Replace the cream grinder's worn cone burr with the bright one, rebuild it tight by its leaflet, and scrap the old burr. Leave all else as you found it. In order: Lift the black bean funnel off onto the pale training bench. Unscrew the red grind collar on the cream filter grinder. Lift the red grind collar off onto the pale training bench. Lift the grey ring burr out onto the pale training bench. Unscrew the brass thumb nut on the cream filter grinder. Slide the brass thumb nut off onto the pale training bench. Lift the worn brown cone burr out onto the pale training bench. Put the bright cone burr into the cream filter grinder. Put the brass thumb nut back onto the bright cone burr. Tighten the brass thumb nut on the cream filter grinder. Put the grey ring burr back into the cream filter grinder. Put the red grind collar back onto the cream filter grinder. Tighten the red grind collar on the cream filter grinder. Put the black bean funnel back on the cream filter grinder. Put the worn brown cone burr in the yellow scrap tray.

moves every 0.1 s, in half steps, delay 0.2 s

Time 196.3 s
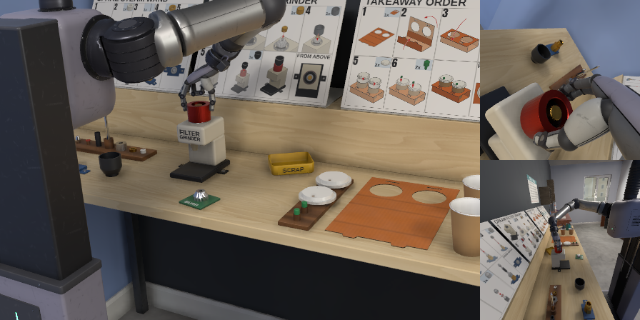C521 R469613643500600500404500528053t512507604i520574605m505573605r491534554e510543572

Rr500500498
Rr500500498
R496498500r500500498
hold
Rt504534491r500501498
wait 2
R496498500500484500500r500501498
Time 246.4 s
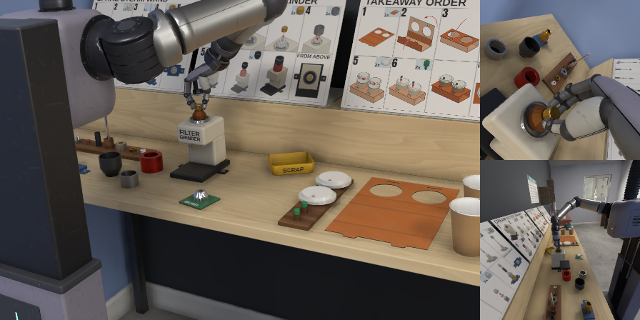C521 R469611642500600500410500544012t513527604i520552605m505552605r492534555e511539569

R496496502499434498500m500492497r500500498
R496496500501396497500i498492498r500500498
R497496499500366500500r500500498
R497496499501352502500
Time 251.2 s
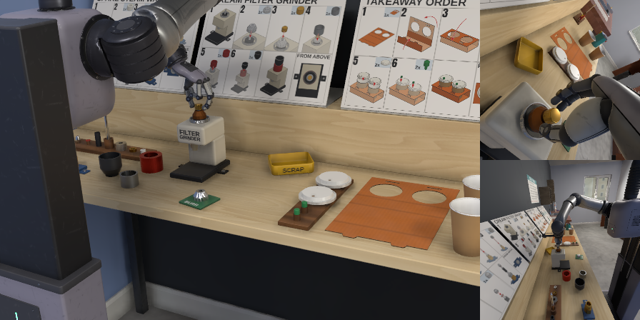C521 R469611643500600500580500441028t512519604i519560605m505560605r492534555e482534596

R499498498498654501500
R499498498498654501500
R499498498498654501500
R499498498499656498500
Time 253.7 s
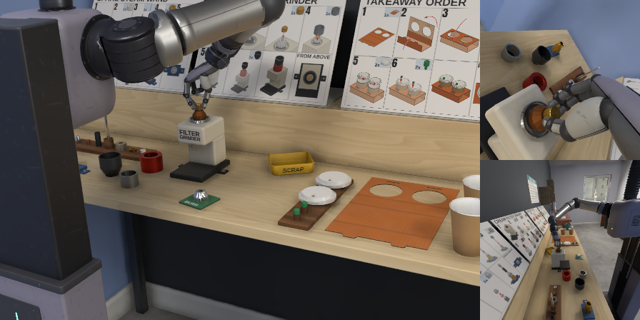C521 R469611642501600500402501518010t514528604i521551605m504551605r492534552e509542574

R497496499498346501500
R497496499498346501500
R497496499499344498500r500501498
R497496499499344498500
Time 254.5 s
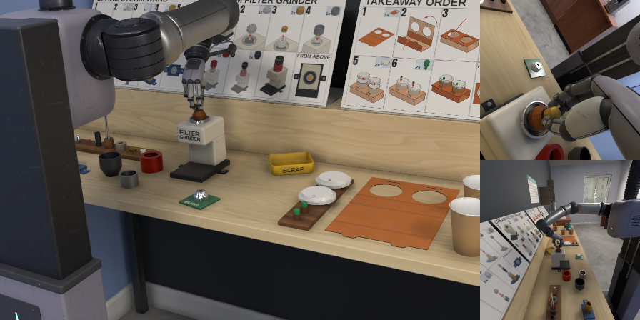C521 R469611643499600500487500401010t514527604i520551606m504550605r492535548e486548598

R499496498499344498500
R499496498499344498500
R499498498500344500500t498515495m501494497r500501500
R499498498500346500500
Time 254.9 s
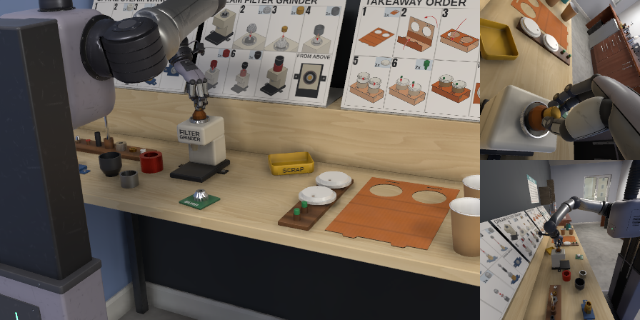C521 R469611643500600500572500430010t514527604i520551606m504550605r492536547e481536597

R499496498500346500500
R499496498500346500500
R499498498500346500500
R499498498500344500500i499493497
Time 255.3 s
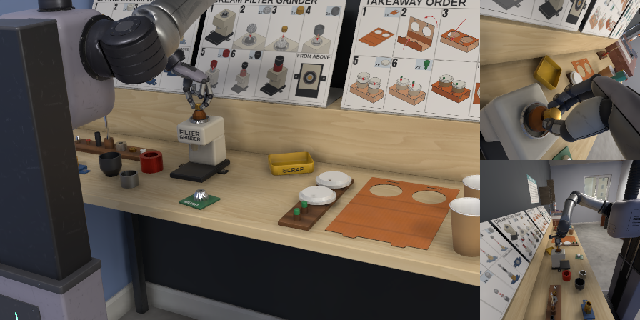C521 R469611643500600500600500506011t512526604i520550605m505550605r492536547e487528590

R499498498500344500500
R498498496500344500500
R498498496500352500500
R499494498502380499500t503516494
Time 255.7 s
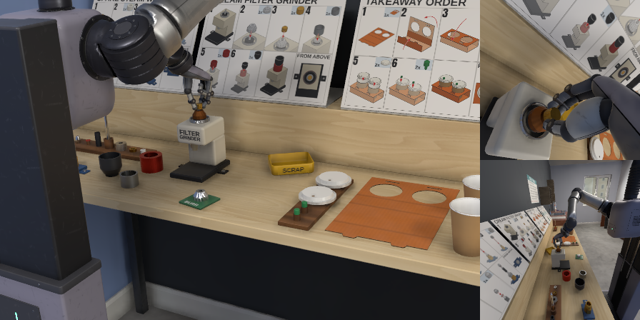C521 R469611643500600500563501578011t511526604i520550605m505550605r492537547e499524577

R500490500502416499500e524492456
R500490500503452501500
hold
hold
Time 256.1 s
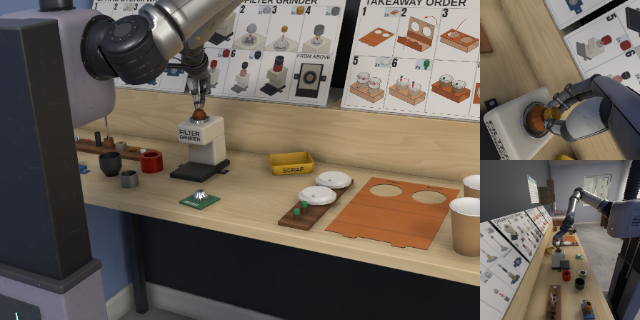C521 R469611642501600500509500600011t511527604i520550605m505551605r492537547e503523570

hold
R498498501
hold
hold
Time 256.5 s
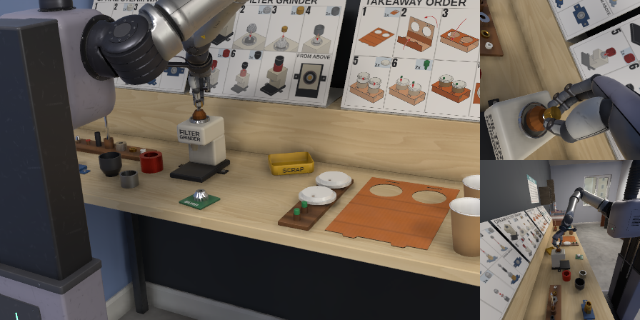C521 R469610642500600500499500600011t511527604i520551605m505551605r492537547e504522568

R497492499
R493488494t503515495i498491497m499492496
R474482470499494498500
R452486440499486498500
R431506414500478500500
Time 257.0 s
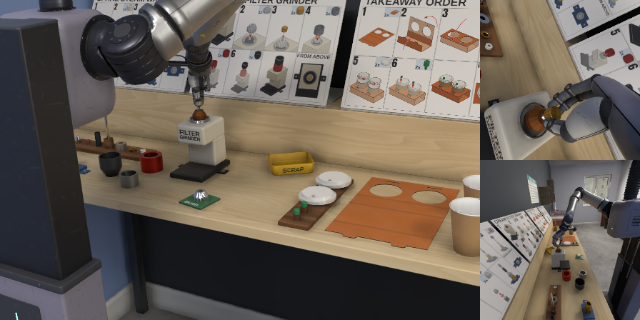C521 R468609641500600500499500600010t513527604i520550605m504550605r492537547e504521568

R420532400500474500500e528530483
R420564400500474500500e534562502
R426590408500474500500e533588520
R434610420498476501500e528608534
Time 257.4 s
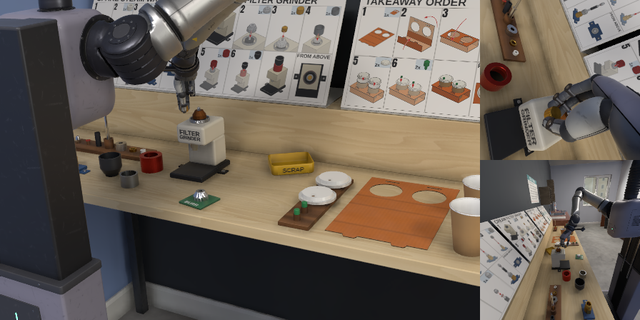C521 R459611630500600500489500599010t513527604i520550605m504550605r492537547e506522565

R440622428499476503500
R445630435499478503500
R449630439501480502500
R456618450500482500500
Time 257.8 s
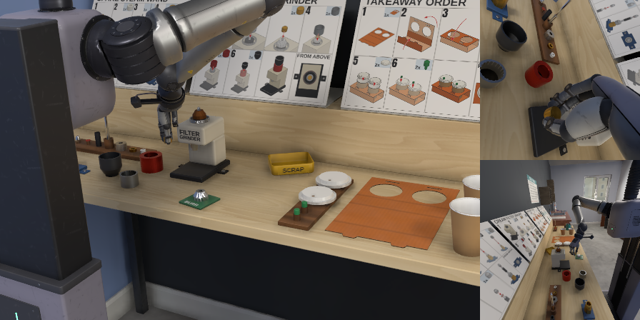C521 R449627617500600500476500597010t513528604i520550605m504550605r492537547e510536569

R465600461500486500500
R475566474500490500500t500514495m501493497e497568508
Re498540501
hold
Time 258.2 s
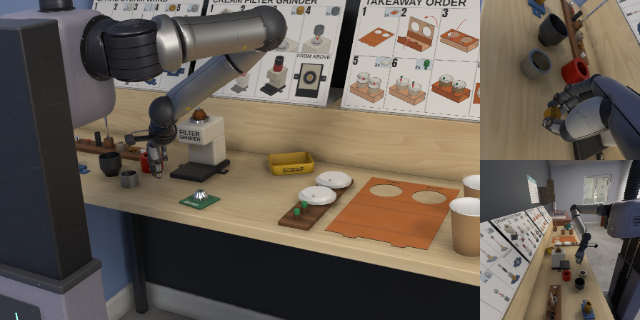C521 R443647609500600499467501594010t513527604i520550605m504550605r492537547e510557575

hold
hold
hold
hold
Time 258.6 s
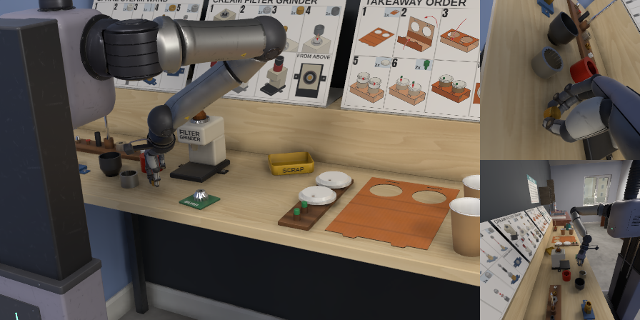C521 R442648608500600500465500594011t513527604i520551605m505550605r492537547e510560575

hold
R500498500
R501498502
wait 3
R497512499501500502500
R497522499499500503500
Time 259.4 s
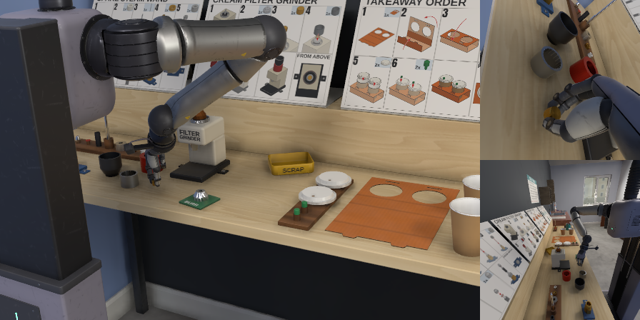C521 R442648608500600500465500594011t513527604i520551605m505550605r492537547e510559574

R497528497
R499524498t501511497i499493498m500495498
Rt500504499i500497499m500498499
Rt500499500i500501500m500501500
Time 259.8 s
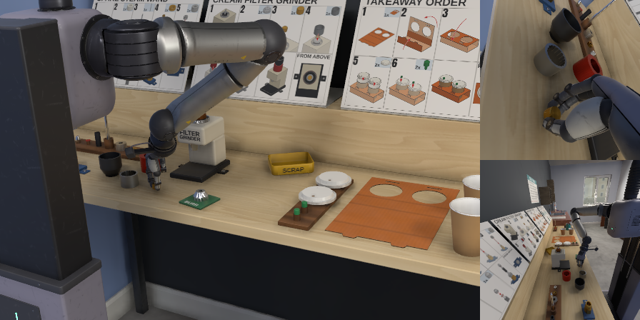C521 R442651608499600499466500594011t513527604i520551605m505550605r492537547e510561574

Rt500498500i499502500m500502500
Rt500497500i499504500m500503500
Rt500496500i500505500m500504500
Rt500491500i500512500m500510500r500499504
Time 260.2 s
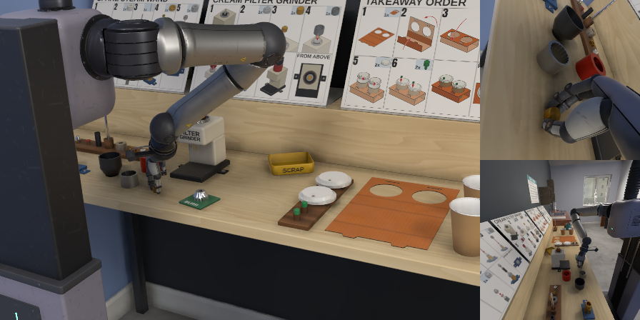C521 R442653608499600499465500594016t512524604i520553605m506553605r492537547e510563574

Rt500493500i500512499r500497505
Ri499511499r500498506
Ri500503500r500499505
R498496501t500496500i500502500m500505500
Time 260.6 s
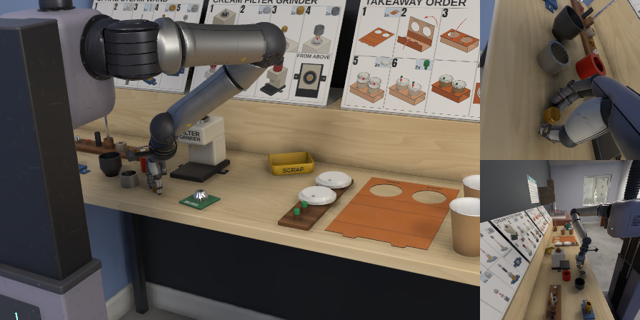C521 R442653608499600499465500594034t512517604i520565605m506562605r492534551e510563574

R497480499t500491500i500505500m500511500r500500502
R497456503500502500500i500505500
R495426518500514500500m500505500r500500501
R491400535500528500500
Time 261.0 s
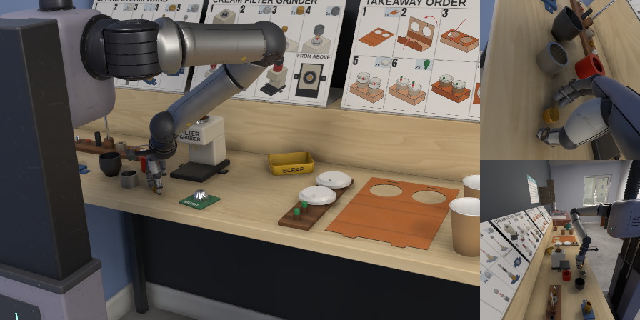C521 R442650608499600499466500594048t512510604i520570605m506571605r492534555e510561574

R491384550500540500500m500499500e486426517
R495378557499546498500e485424515
R506378563499550498500
R516382565501550497500
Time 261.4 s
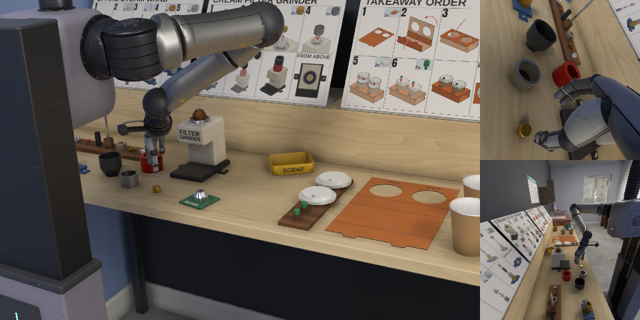C521 R441634615498600500483500598051t512508604i520571605m506571605r492534555e509550576

R529390570501550497500
R541400572501550497500
R557412573500550500500e495450483
R572424573500550500500e499460478
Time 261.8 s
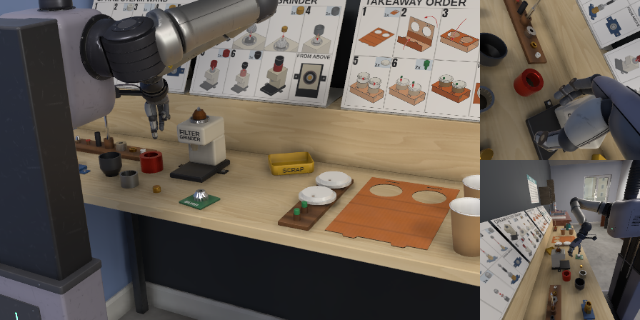C521 R445619624499600500506500600051t512508604i520571605m506571605r492534555e507541577

R589440572500550500500e505476478
R598454568499548498500e508482479
R593468557499542498500e508494483
R581480545501534497500
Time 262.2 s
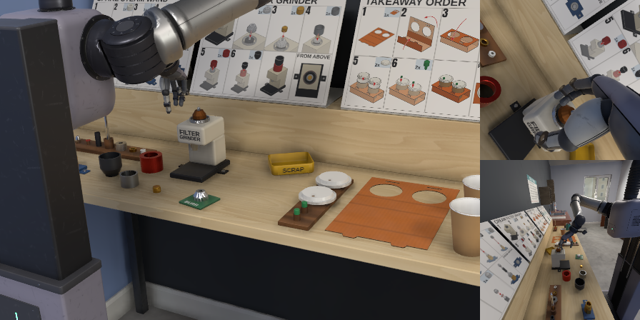C521 R458607637499600500535500594051t512508604i520571605m506571605r492534555e506533573

R556490528502522499500
hold
R511498506
hold
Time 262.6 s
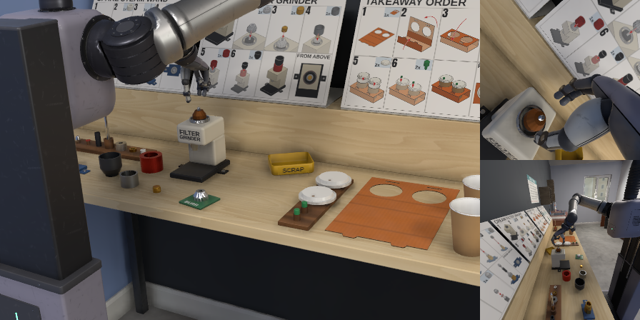C521 R469605642500600500549500587051t512508604i520571605m506571605r492534555e507533572

hold
hold
R498518501t500502500i500498500m500497500
R498538501t501506500i500497500m500498500
R498552501t500502500i500498500m500498500
